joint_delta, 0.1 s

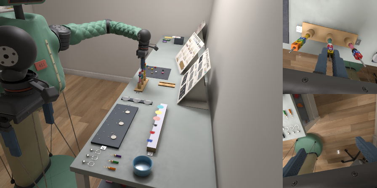R joints 19 109 -6 123 112 -91 30, 508 -538 1191, 0 0 -100, 0 -100 0, 110. L joints 75 82 -72 128 -90 93 44, 561 447 1007, 0 0 -100, -2 -100 0, 12. Torso joints 654. Base. Camera 834 -859 1526, -18 86 -48, 97 23 4

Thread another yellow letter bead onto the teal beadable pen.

L500500500499500500499515 B500500500
